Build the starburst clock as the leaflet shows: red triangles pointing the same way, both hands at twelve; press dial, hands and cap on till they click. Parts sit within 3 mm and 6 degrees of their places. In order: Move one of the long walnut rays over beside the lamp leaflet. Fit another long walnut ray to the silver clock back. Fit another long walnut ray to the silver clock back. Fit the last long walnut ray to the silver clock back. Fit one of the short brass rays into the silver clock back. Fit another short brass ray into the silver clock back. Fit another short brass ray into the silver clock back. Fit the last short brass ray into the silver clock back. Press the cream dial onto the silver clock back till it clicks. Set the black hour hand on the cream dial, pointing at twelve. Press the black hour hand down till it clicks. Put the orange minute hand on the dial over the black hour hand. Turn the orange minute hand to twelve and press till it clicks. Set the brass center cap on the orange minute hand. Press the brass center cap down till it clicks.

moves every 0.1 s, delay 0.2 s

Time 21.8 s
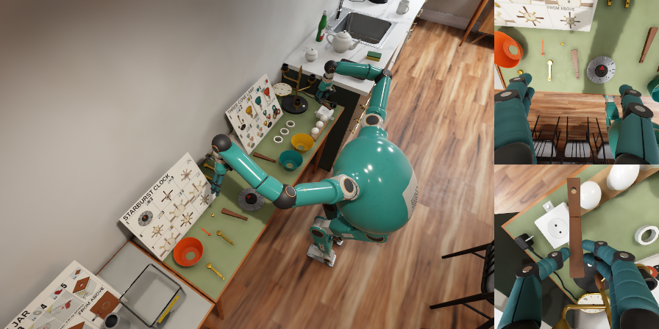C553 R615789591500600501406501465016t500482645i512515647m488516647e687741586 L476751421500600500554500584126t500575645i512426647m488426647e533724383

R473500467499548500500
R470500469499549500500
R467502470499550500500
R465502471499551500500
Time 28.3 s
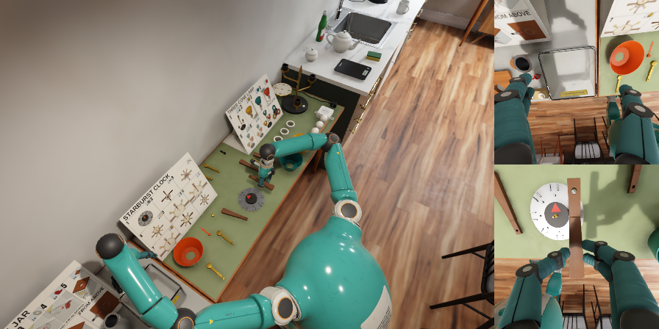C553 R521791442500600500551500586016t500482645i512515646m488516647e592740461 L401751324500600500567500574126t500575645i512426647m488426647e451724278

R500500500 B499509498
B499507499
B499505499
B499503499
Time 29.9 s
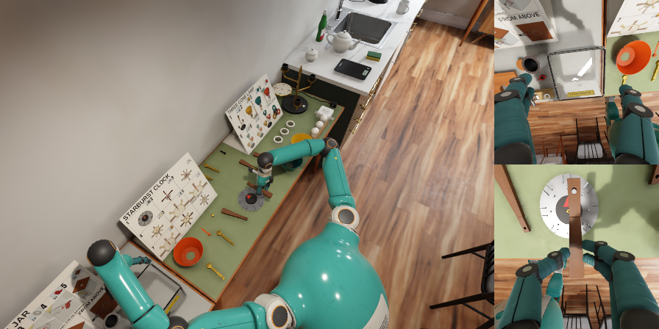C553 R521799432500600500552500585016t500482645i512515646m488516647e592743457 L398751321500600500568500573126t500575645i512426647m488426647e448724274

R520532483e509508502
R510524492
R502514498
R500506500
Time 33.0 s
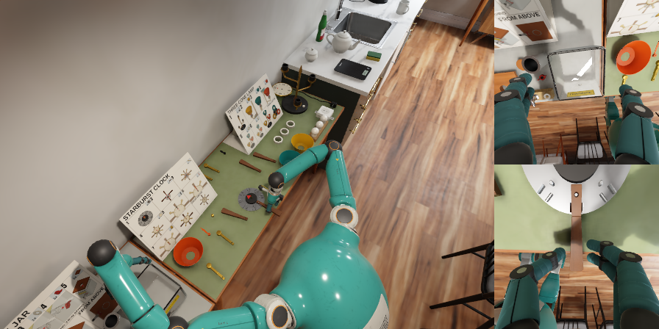C553 R531813423500600500543500590034t500474646i512525647m488525647e596747458 L398751321500600500568500573126t500575645i512426647m488426647e448724274

R478497496500458500500e477499498
R477499496501454500500
R476500496501452500500
R476500496500452501500
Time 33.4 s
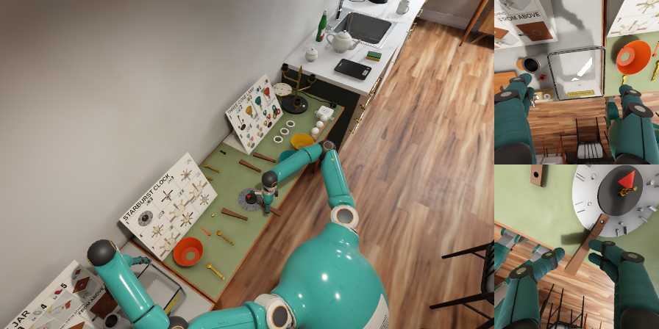C553 R522811421500600500483500599035t500473646i512526647m488526647e586747458 L398751321500600500568500573126t500575645i512426647m488426647e448724274

R476500496500452501500
R476500496500453500500e478502495
R476500496500452500500
R476500496500451501500
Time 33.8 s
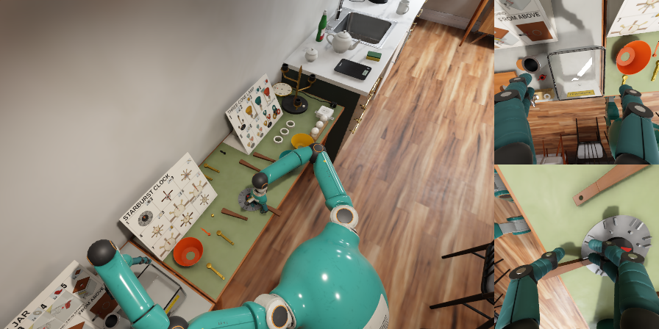C553 R511811420500600500422500563035t500473646i512526647m488526647e575750456 L398751321500600500568500573126t500575645i512426647m488426647e448724274

R476500496500452501500
R476500496501452501500
R476500496501452500500e478503491
R476500496500452500500e479500490
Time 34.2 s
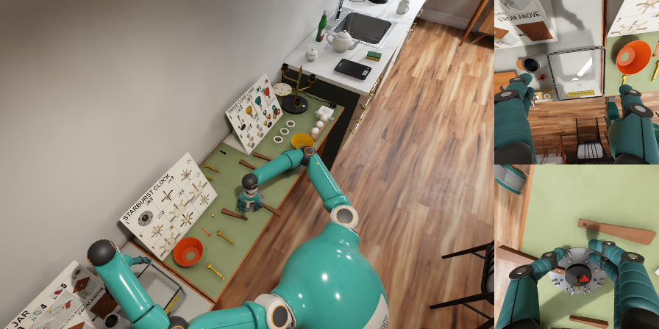C553 R500811418500600500400500493035t500473646i512526647m488526647e566753453 L398751321500600500568500573126t500575645i512426647m488426647e448724274

R476500496500452501500
R477500496500453501500
R480502497501458500500
R482503498501465501500
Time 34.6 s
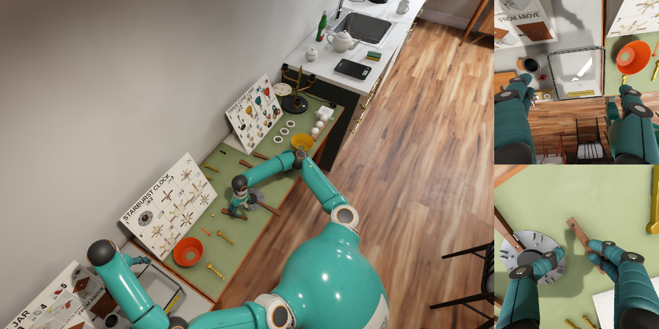C553 R489811416500600499430500428035t500473646i512526647m488526647e556754449 L398751321500600500568500573126t500575645i512426647m488426647e448724274

R489505498500477501500
R495505499500488500500
R498503500
hold
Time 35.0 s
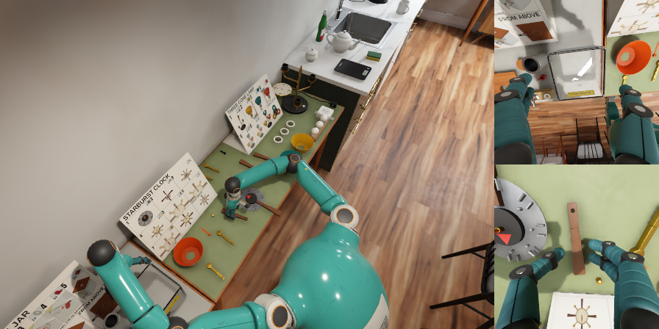C553 R484813415500600500461500408035t500473646i512526647m488526647e552756446 L398751321500600500568500573126t500575645i512426647m488426647e448724274

hold
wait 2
R501508500500499500500t500505500i500495500m500495500
R501514501500498500500
R501514501t500505500i500495500m500495500
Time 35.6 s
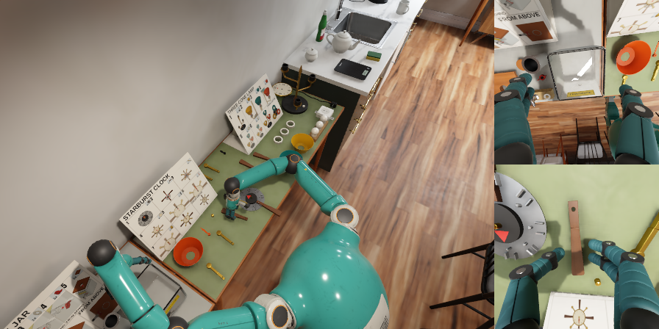C553 R484814415500600500462500408035t500473646i512526647m488526647e552757446 L398751321500600500568500573126t500575645i512426647m488426647e448724274

R500511500t500505500i500495500m500495500
Rt500505500i500495500m500495500e501501501
Rt500505500i500495500m500495500
Rt500505500i500495500m500495500
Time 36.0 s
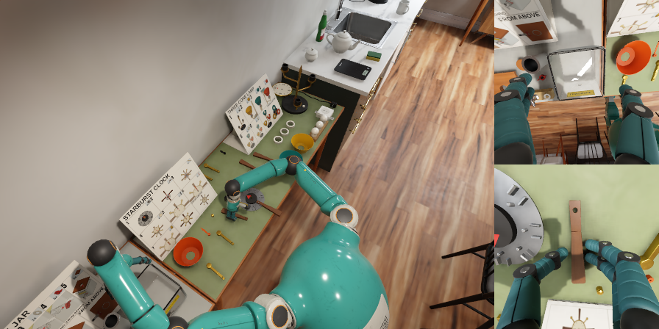C553 R484819416500600500463500407022t500480646i512519647m488519647e552759446 L398751321500600500568500573126t500575645i512426647m488426647e448724274

Rt500505500i500495500m500494500
Rt500500499i500498500m500499500
R500501500t500505498i500497499m500496498
Rt500509496i500494497m500493497
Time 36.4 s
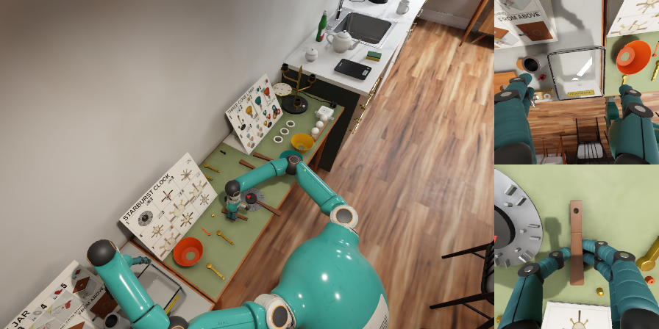C553 R484819416500600500463500407015t500483646i512515647m488516648e552759446 L398751321500600500568500573126t500575645i512426647m488426647e448724274

Rt500512495i500492496m500491496
R500496500i500493497
R500489500500498500500
R501482500500491501500t500511496
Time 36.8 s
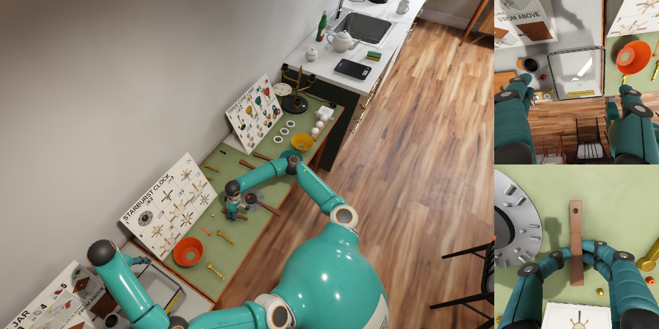C553 R484819416500600500463500407014t500484645i512514646m488515647e552759446 L398751321500600500568500573126t500575645i512426647m488426647e448724274

R504480500500481500500
R506485500500470500500e505490502
R507493501500462500500
R507499501500458500500
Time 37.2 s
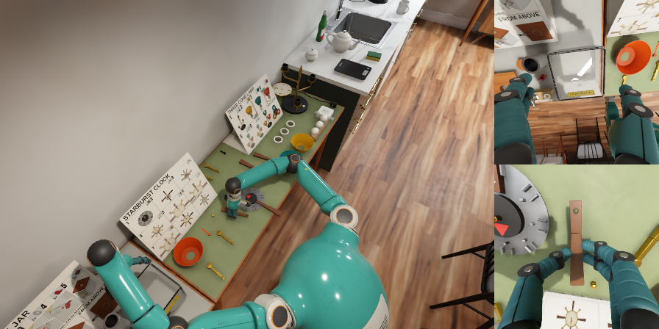C553 R485812416500600500483500401013t500484645i512515646m488515647e553755447 L398751321500600500568500573126t500575645i512426647m488426647e448724274

R508501501500457500500
R508500501500457500500
R507500501501458500500e505499503
R506502500501463500500e505499503
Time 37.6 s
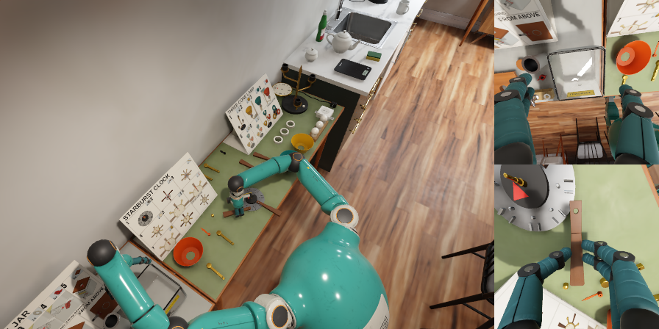C553 R489811416500600500545500411013t500484645i512515646m488515647e556756449 L398751321500600500568500573126t500575645i512426647m488426647e448724274

R505506500500472500500e505502503
R503509500500482500500e503505502
R501509501500491500500
R501507500
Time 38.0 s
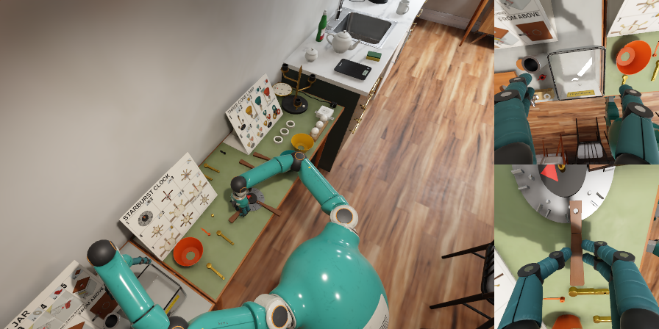C553 R491813416500600500583500444013t500484645i512515646m488515647e558757450 L398751321500600500568500573126t500575645i512426647m488426647e448724274

hold
R500501500
hold
hold
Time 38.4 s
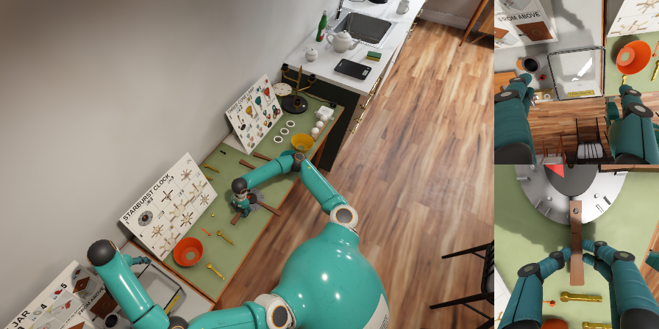C553 R491815416500600500585500448013t500484645i512515646m488515647e558758450 L398751321500600500568500573126t500575645i512426647m488426647e448724274

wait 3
R500501502500498500500
R501502503500497500500
R501503502500498500500
R500505501
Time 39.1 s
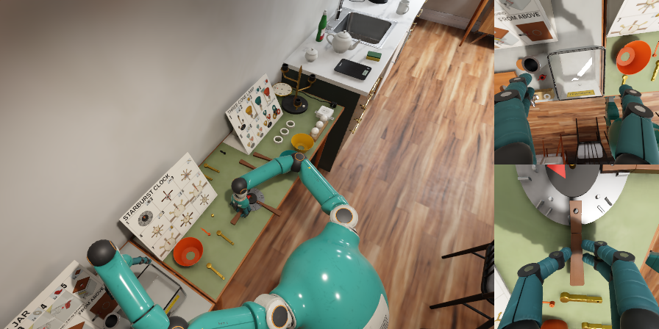C553 R492816417500600500586500450013t500484645i512515646m488515647e558758450 L398751321500600500568500573126t500575645i512426647m488426647e448724274

R500507500
R500507500
R500505500
R500504500
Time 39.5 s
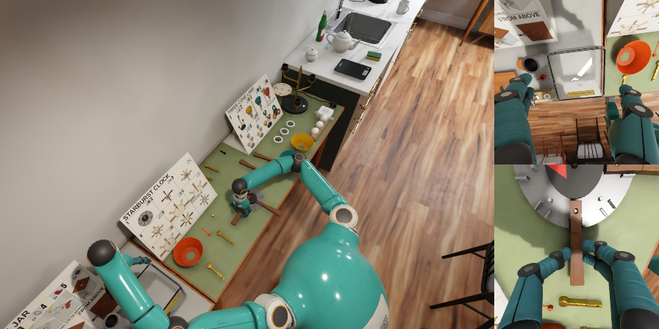C553 R492818417500600500587500450013t500484645i512515646m488515647e558760450 L398751321500600500568500573126t500575645i512426647m488426647e448724274

hold
hold
hold
Rt500505498i500496499m500495499
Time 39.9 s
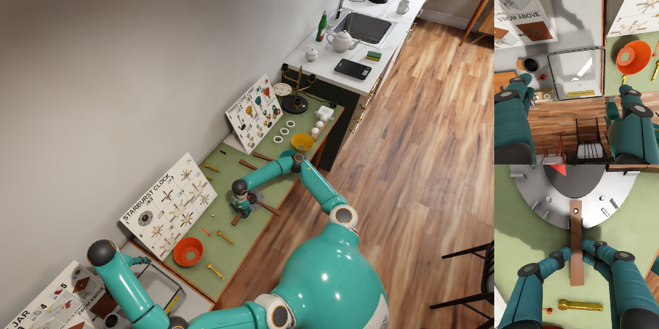C553 R492819417500600500587500450013t500484645i512515646m488515647e558760450 L398751321500600500568500573126t500575645i512426647m488426647e448724274

R500499500t500501500i500499500m500499500
R500498500t500498500i500502500m500502500
R500497500t500497500i500503500m500503500
R500493500t500497500i500504500m500504500
R500488501t500493500i500508500m500508500
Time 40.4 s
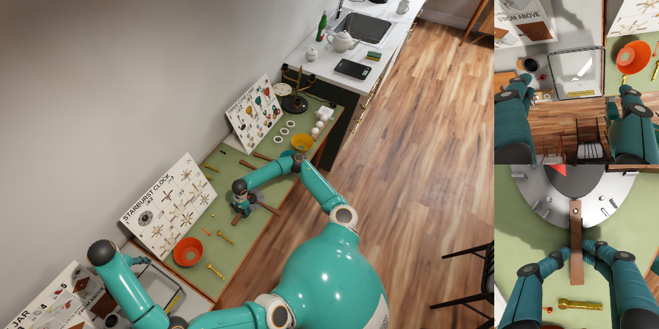C553 R492819417500600500587500450018t500482645i512516646m488517647e558760450 L398751321500600500568500573126t500575645i512426647m488426647e448724274

R501485506500503500500t500493500i500508500
R502482514500509500500t500494500
R506475532500520500500
R509471550500531500500
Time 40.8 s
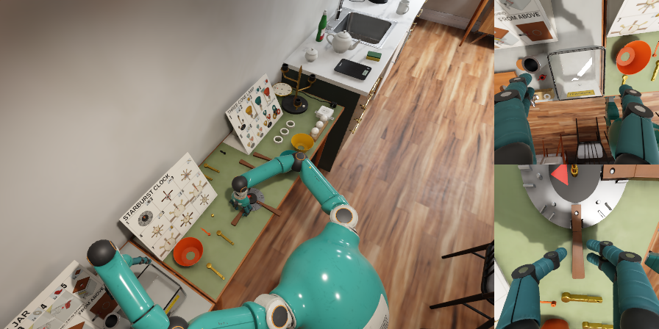C553 R492812420500600500583500445032t500475646i512524647m488524647e560757451 L398751321500600500568500573126t500575645i512426647m488426647e448724274

R511480561500539500500e527487510
R512493566500542500500e525493509
R512499569500543500500e519497506
R512501570500544500500
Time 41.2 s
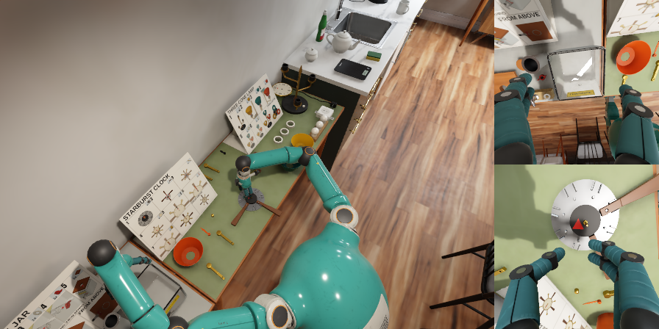C553 R497804445500600500542500409035t500474646i512525647m488525647e570752455 L398751321500600500568500573126t500575645i512426647m488426647e448725274

R512502569500543500500
R513508568500542499500
R511514561501538500500
R509523550501532500500
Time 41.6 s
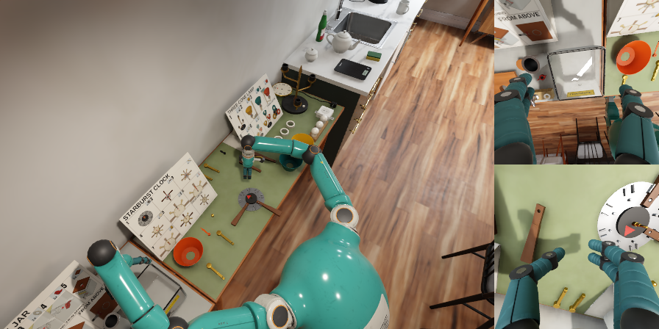C553 R503805476500600499477499403035t500474646i512525647m488525647e574753456 L398751321500600500568500573126t500575645i512426647m488426647e448723274

R505521532501521500500
R502514516501510500500
R500507505501503500500
hold
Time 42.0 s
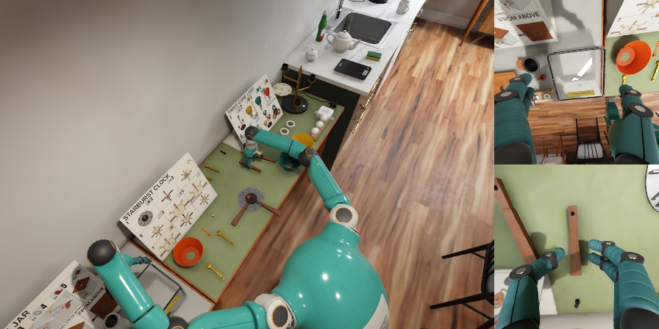C553 R506813491500600499445499416035t500474646i512525647m488525647e570758455 L398751321500600500568500573126t500575645i512426647m488426647e448723274

hold
hold
hold
R498506501t500505500i500495500m500494500
R497513501500499500500
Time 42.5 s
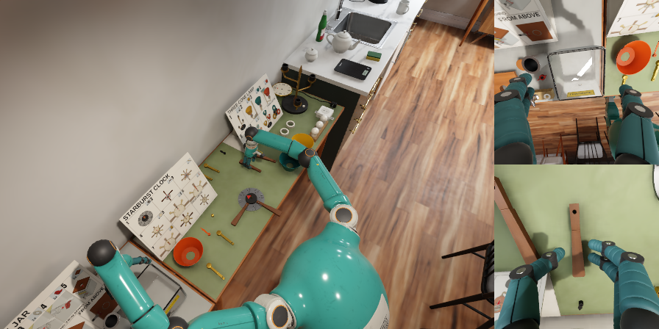C553 R505814492500600500445500417035t500474646i512525647m488525647e570758455 L398751321500600500568500573126t500575645i512426647m488426647e448723274

R498514500t500505500i500495500m500494500
R499510500t500505500i500495500m500494500
R500505500t500505500i500495500m500494500
R500502500t500505500i500495500m500494500
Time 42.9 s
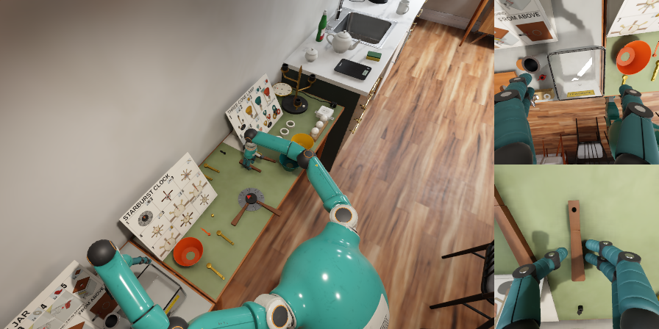C553 R505818492500600500445500416024t500479646i512521647m488519647e569760455 L398751321500600500568500573126t500575645i512426647m488426647e448723274

Rt500505500i500495500m500494500
Rt500500499i500495500m500499499
Ri500495500
Rt500504499i500499500m500496499
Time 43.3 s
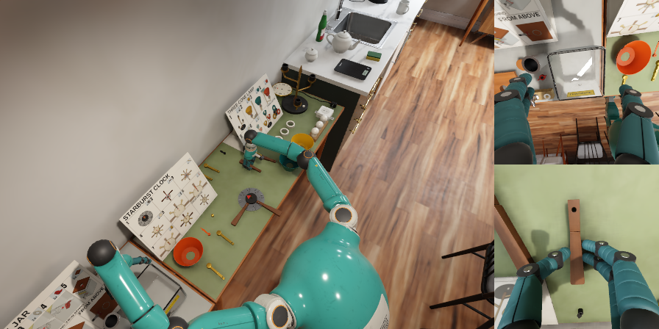C553 R505819492500600500445500416016t500483646i512515647m488515648e569761455 L398751321500600500568500573126t500575645i512426647m488426647e448723274

R500499500t500509498i500498499m500493498
R500492499500501500500t500513496i500495497m500490497
R501485496500504500500t500513495i500492496m500489496e505489501
R505482489500515500500
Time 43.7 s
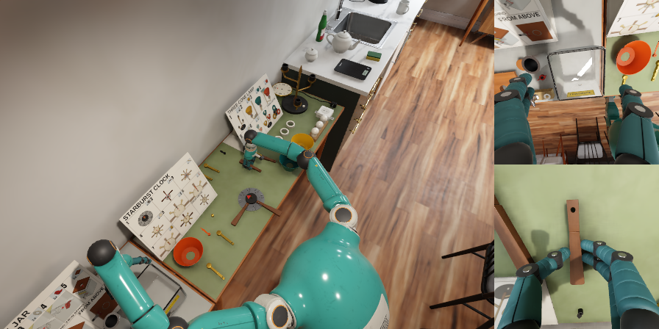C553 R505819492500600500445500416015t500483646i512514647m488515647e570760455 L398751321500600500568500573126t500575645i512426647m488426647e448723274

R510483482500527500500
R513488475500537500500t500511496
R515496470499543500500
R515500468499547500500e525494505
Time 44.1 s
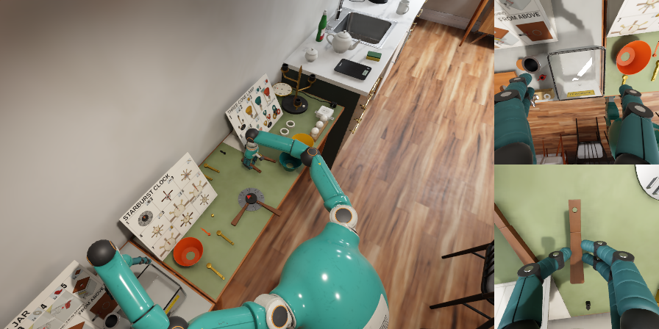C553 R508811486500600501423500436013t500484645i512514646m488515647e578756457 L398751321500600500568500573126t500575645i512426647m488426647e448724274

R515500467499548500500e524492503
R516500467499548500500e522493503
R515500469498546500500e519495501
R513505474498538500500e515499501
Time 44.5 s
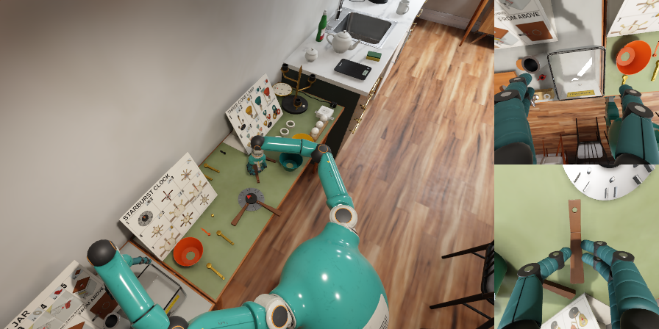C553 R514811471500600501400500501013t500484645i512514646m488515647e589753459 L398751321500600500568500573126t500575645i512426647m488426647e448724274

R509508481499528500500e509501501
R505509490499516500500e504501500
R502509496499506500500
R500506499
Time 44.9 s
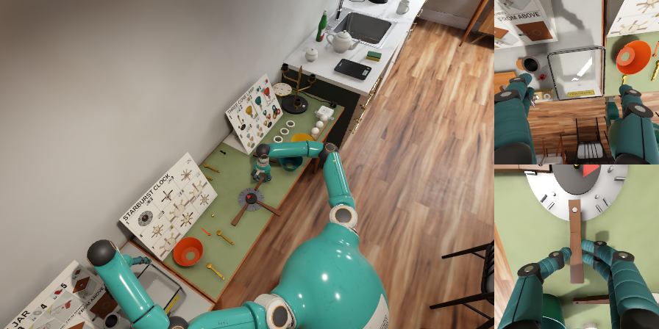C553 R519813461500600500413499550013t500484645i512514646m488515647e594752459 L398751321500600500568500573126t500575645i512426647m488426647e448724274

hold
hold
hold
hold
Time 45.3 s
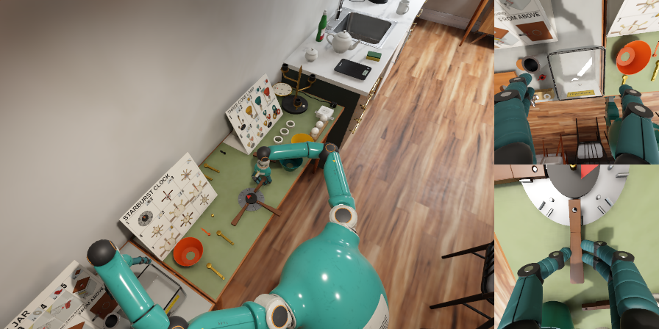C553 R519815461500600500415500552013t500484645i512514646m488515647e594753459 L398751321500600500568500573126t500575645i512426647m488426647e448724274

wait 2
R499501500500499500500
R498502501500498500500
R499504501
R500506500
R500507500
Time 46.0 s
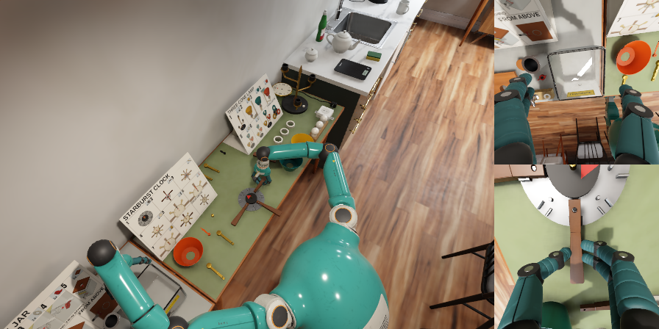C553 R519816461500600500414500550013t500484645i512514646m488515647e593753459 L398751321500600500568500573126t500575645i512426647m488426647e448724274

R500507500
R500506500
R500504500
R500502500
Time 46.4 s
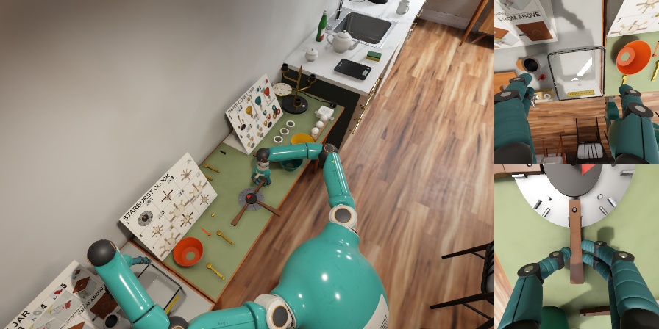C553 R519819461500600500414500550013t500484645i512514646m488515647e593755459 L398751321500600500568500573126t500575645i512426647m488426647e448724274

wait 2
Rt500506498i500496499m500495499
R500500500t500501500i500499500m500499500
Rt500498500i500502500m500501500
R500499500t500497500i500503500m500503500
R500493500t500496500i500504500m500504500
R500487501500499500500t500492500i500508500m500509500
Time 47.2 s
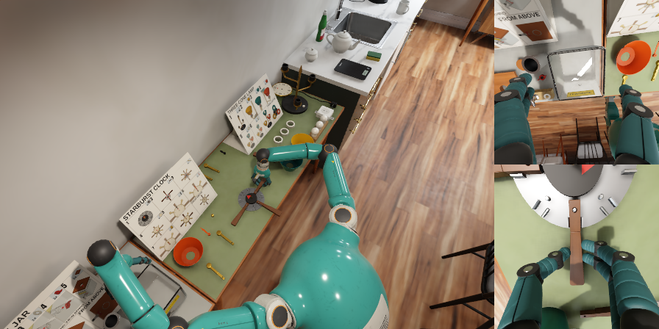C553 R519819461500600500414500550018t500481646i512516646m488516647e593755459 L398751321500600500568500573126t500575645i512426647m488426647e448724274

R501486504500496500500i500508500m500509499
R502487508500491500500m500506499
R503489520501480500500i500504500
R504492531501469500500
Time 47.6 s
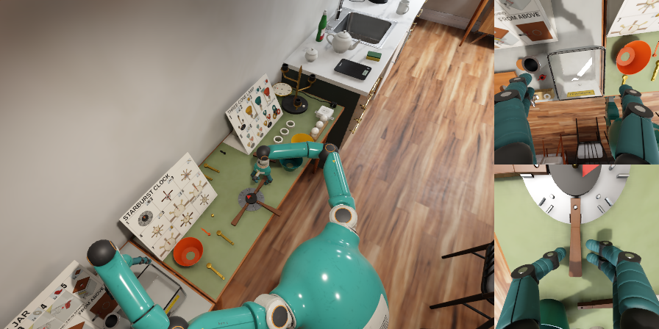C553 R519813463500600500410500544033t500474646i512524647m488525647e594753459 L398751321500600500568500573126t500575645i512426647m488426647e448724274

R505496539500461500500
R506499542500457500500e497502501
R506501543501456500500e494501500
R506500542501456500500e492502499
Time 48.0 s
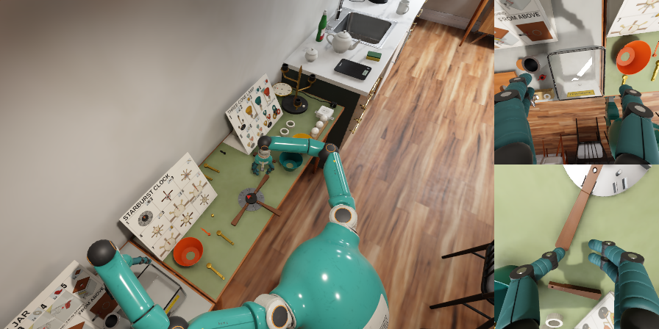C553 R522811479500600499400500490035t500474646i512526647m488526647e593754459 L398751321500600500568500573126t500575645i512426647m488426647e448724274

R506500542501456500500e489505499
R506501542501457500500e483503499
R505502537501461500500
R504502531502467500500
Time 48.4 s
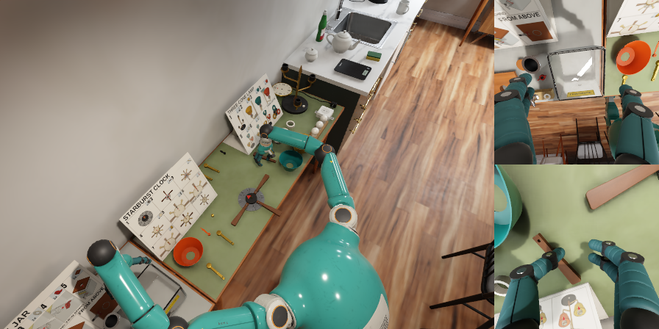C553 R524811497500600499427499431035t500473646i512526647m488526647e588755459 L398751321500600500568500573126t500575645i512426647m488426647e448724274

R503504520502478500500
R501504511501489500500
R500503504500496500500
hold
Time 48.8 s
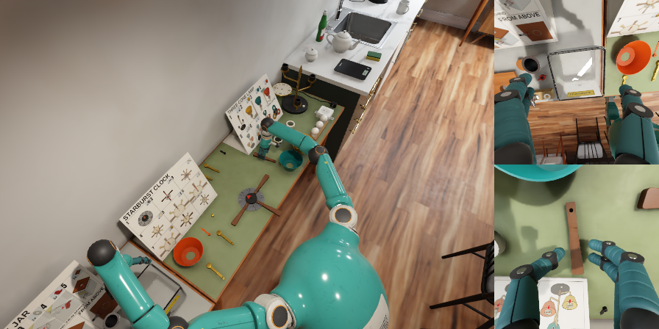C553 R526813507500600500455500411035t500473646i512526647m488526647e582757458 L398751321500600500568500573126t500575645i512426647m488426647e448724274

hold
hold
hold
R501507499t500506500i500495500m500495500
R501514499
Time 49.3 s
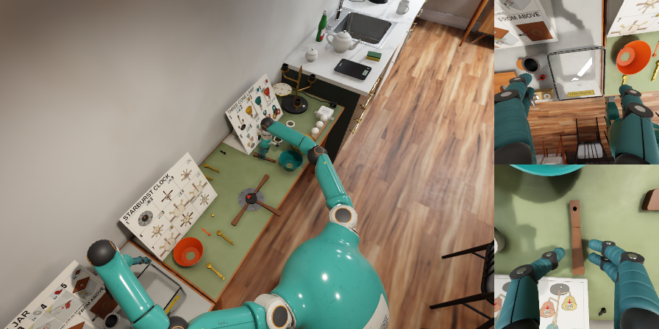C553 R526813507500600500456500410035t500473646i512526647m488526647e582757458 L398751321500600500568500573126t500575645i512426647m488426647e448724274

R501515499t500506500i500495500m500495500
R500511500t500506500i500495500m500495500
R501506500t500506500i500495500m500495500
Rt500506500i500495500m500495500
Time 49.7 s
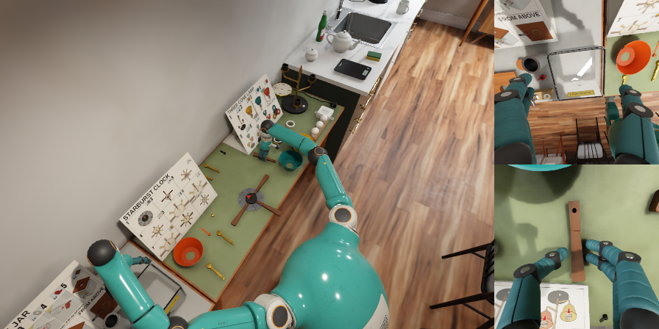C553 R526818507500600500456500410024t500480646i512521647m488521647e583760459 L398751321500600500568500573126t500575645i512426647m488426647e448724274

Rt500506500i500495500m500495500
Rt500501500i500495500m500500499
Rt500503498i500498499m500498499
Rt500508497i500496498m500495498
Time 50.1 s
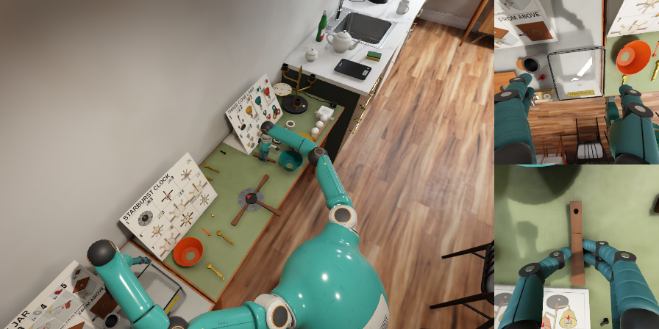C553 R526819507500600500456500410015t500485647i512516647m488517647e583760459 L398751321500600500568500573126t500575645i512426647m488426647e448724274

R499499500t500512495i500493497m500491498
R498493499t500512495i500492497m500490497
R496485495
R489481484
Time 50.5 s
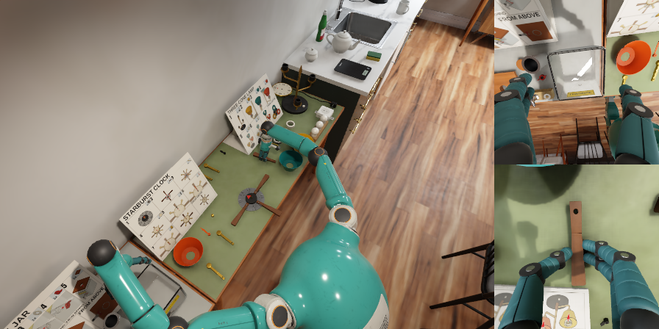C553 R526819507500600500456500410014t500486646i512516647m488517647e583759459 L398751321500600500568500573126t500575645i512426647m488426647e448724274

R479482473500501500500
R471489463500502500500e494491498
R465496455500503500500
R464499453
